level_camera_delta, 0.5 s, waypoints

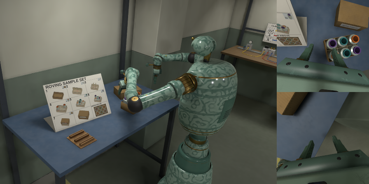R 218 828 1951, -2 100 4, 4 -4 100, 62. L -35 769 1557, -23 87 44, 89 0 46, 62. Base. Camera 937, 4 44 90, 100 -9 0

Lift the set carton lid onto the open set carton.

R448494497518566521500 L500500500
